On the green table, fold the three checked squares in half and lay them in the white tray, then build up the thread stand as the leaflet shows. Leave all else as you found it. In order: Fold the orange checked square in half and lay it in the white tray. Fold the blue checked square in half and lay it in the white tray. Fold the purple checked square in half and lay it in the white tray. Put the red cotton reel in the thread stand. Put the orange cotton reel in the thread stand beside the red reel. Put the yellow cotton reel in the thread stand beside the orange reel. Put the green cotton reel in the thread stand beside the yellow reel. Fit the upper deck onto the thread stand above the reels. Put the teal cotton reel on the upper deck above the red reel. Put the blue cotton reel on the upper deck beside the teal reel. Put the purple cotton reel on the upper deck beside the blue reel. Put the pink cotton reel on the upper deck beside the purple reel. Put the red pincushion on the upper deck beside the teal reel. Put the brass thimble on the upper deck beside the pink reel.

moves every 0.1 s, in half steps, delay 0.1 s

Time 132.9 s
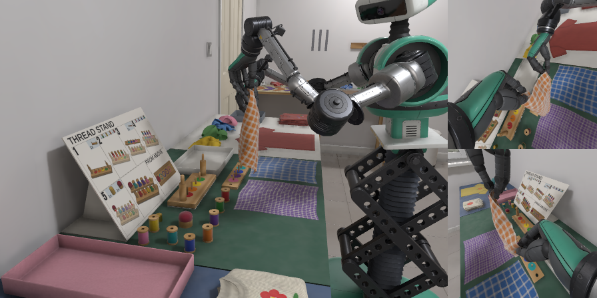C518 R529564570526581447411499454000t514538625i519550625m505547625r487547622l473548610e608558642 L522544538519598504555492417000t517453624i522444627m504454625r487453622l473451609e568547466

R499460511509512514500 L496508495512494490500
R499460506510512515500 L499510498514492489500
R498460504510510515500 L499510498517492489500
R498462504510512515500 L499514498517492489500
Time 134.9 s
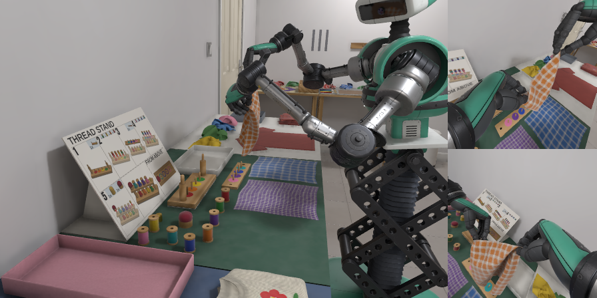C518 R526531572466592479408463487000t514538625i519550625m505547625r487547622l473548610e604542647 L522557543541570558578506438000t517454624i522444627m504454625r487453622l473451609e583568461

R499488493506508508500 L504506512508494494500
R499492496505506506500 L503504510507496497500
R499492496 L502502509
R499496498501502502500 L501502504502498499500
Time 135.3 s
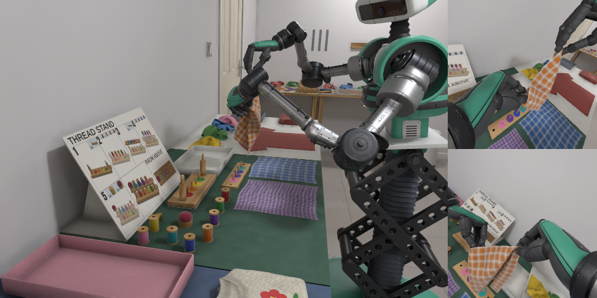C518 R526528571460590485410458491000t514538625i519550625m505547625r487547622l473548610e602540645 L523559546542565564581505442000t517454624i522444627m504454625r487453622l473451609e585571462

hold
hold
hold
hold
